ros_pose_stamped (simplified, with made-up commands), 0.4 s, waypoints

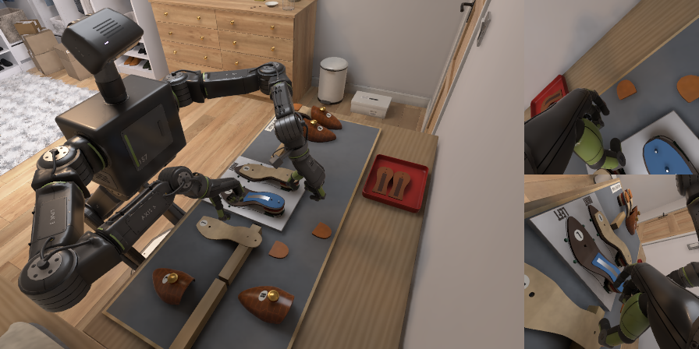R 393 -23 101, 46 1 -89, -1 100 0, 37, tips 15 11 114, 15 83 115, 7 43 74, -10 41 66, -21 39 59. L 542 119 93, -24 1 -97, -97 1 24, 27, tips 16 -18 106, 16 -76 108, 6 -44 74, -9 -40 66, -22 -39 59. Base. Camera 757 -474 775, -37 62 -69, 88 47 -5
right_pose: {position: {x: 0.3931, y: -0.0228, z: 0.1008}, orientation: {x: -0.004, y: 0.971, z: 0.003, w: 0.239}}
right_gripper: {position: 0.0374}
right_thumb: {thumb_x: 0.0151, thumb_y: 0.0108, thumb_z: 0.1137}
right_index: {index_x: 0.0153, index_y: 0.0830, index_z: 0.1145}
right_middle: {middle_x: 0.0066, middle_y: 0.0434, middle_z: 0.0741}
right_ring: {ring_x: -0.0096, ring_y: 0.0407, ring_z: 0.0663}
right_little: {little_x: -0.0214, little_y: 0.0389, little_z: 0.0593}
left_pose: {position: {x: 0.5422, y: 0.1190, z: 0.0932}, orientation: {x: 0.699, y: -0.705, z: -0.089, w: 0.082}}
left_gripper: {position: 0.0266}
left_thumb: {thumb_x: 0.0163, thumb_y: -0.0180, thumb_z: 0.1062}
left_index: {index_x: 0.0161, index_y: -0.0755, index_z: 0.1081}
left_middle: {middle_x: 0.0061, middle_y: -0.0435, middle_z: 0.0737}
left_ring: {ring_x: -0.0094, ring_y: -0.0400, ring_z: 0.0656}
left_little: {little_x: -0.0217, little_y: -0.0390, little_z: 0.0592}
base: {forward: 0.0000, left: 0.0000, turn_left: 0.000}

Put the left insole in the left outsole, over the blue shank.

right_pose: {position: {x: 0.3923, y: -0.0640, z: 0.0548}, orientation: {x: -0.005, y: 0.972, z: 0.002, w: 0.236}}
right_gripper: {position: 0.0386}
right_thumb: {thumb_x: 0.0149, thumb_y: 0.0111, thumb_z: 0.1134}
right_middle: {middle_x: 0.0066, middle_y: 0.0434, middle_z: 0.0742}
right_ring: {ring_x: -0.0096, ring_y: 0.0407, ring_z: 0.0664}
right_little: {little_x: -0.0212, little_y: 0.0389, little_z: 0.0593}
left_pose: {position: {x: 0.5414, y: 0.1119, z: 0.0932}, orientation: {x: 0.699, y: -0.705, z: -0.088, w: 0.083}}
left_gripper: {position: 0.0264}
left_thumb: {thumb_x: 0.0164, thumb_y: -0.0177, thumb_z: 0.1061}
left_index: {index_x: 0.0158, index_y: -0.0756, index_z: 0.1081}
left_middle: {middle_x: 0.0061, middle_y: -0.0435, middle_z: 0.0738}
left_ring: {ring_x: -0.0094, ring_y: -0.0401, ring_z: 0.0657}
left_little: {little_x: -0.0215, little_y: -0.0389, little_z: 0.0593}
base: {forward: -0.0001, left: 0.0005, turn_left: 0.000}
